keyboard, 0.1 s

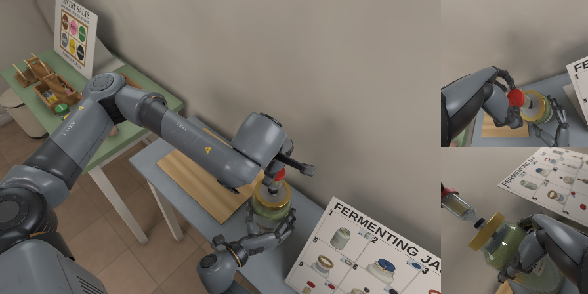R 94 721 360, 27 8 96, 96 -1 -27, 96, tips 17 -12 122, 29 108 123, 6 106 125, -18 105 121. L 95 556 374, -4 99 -9, -44 -10 -89, 22, tips 15 -20 108, 26 -72 109, 6 -45 63, -14 -43 56. Base. Camera 1630, -5 77 63, 100 6 0

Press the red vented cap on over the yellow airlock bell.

R> x8 L> f2 x15
